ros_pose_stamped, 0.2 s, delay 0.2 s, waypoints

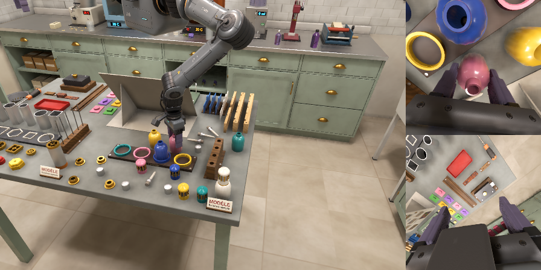R 425 -459 493, 0 0 -100, 0 -100 0, 94. L 219 392 53, 0 0 -100, -22 -98 0, 54. Base. Camera 768 1131 751, -56 -58 -59, -72 69 0
right_pose: {position: {x: 0.4249, y: -0.4590, z: 0.4929}, orientation: {x: 1.000, y: 0.000, z: 0.000, w: 0.000}}
right_gripper: {position: 0.0940}
left_pose: {position: {x: 0.2192, y: 0.3918, z: 0.0535}, orientation: {x: 0.994, y: -0.110, z: 0.002, w: 0.001}}
left_gripper: {position: 0.0544}
base: {forward: 0.0000, left: 0.0000, turn_left: 0.000}

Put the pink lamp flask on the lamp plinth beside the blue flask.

right_pose: {position: {x: 0.4249, y: -0.4586, z: 0.4930}, orientation: {x: 1.000, y: 0.000, z: 0.000, w: 0.000}}
left_pose: {position: {x: 0.2264, y: 0.3849, z: 0.1135}, orientation: {x: 0.994, y: -0.110, z: 0.000, w: -0.002}}
left_gripper: {position: 0.0475}
base: {forward: -0.0002, left: 0.0002, turn_left: 0.000}
